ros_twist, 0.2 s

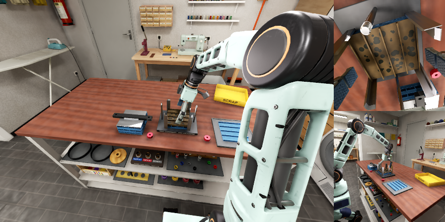R 519 134 73, 0 26 -97, -100 2 0, 138. Base. Head 6 40. Camera 5 144 520, 76 8 -64, 11 -99 0

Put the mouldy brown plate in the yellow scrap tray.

twist: {linear: {x: 0.001, y: 0.000, z: -0.083}, angular: {x: 0.02, y: -0.03, z: 0.01}}
gripper: {position: 0.138}
cmd_vel: {linear: {x: 0.000, y: 0.000}, angular: {z: 0.00}}
head: {pan: 0.00, tilt: 0.00}
